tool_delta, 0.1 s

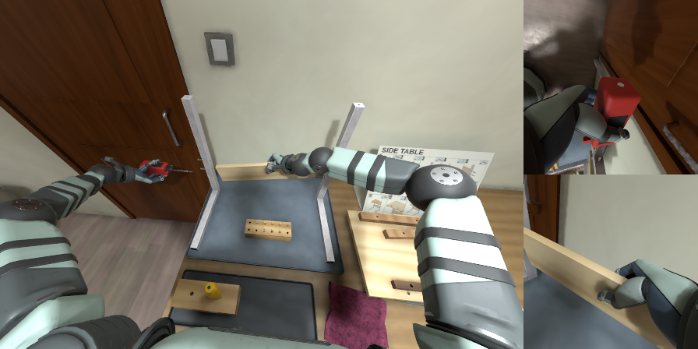R 28 507 479, -46 88 8, -2 -11 99, 9, tips 13 29 105, 19 51 107, 2 50 107, -11 50 102. L -437 539 530, 57 4 82, -5 -100 8, 35, tips 10 -10 106, 22 -55 107, 3 -61 105, -11 -61 102. Base. Head 6 48. Camera 700, 0 74 67, 100 0 0

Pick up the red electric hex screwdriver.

R501500497501504501491t508547463i497467480m502485493r501495498 L499501500500500500485t501482498i497513496m500504499r500507499 B500500500
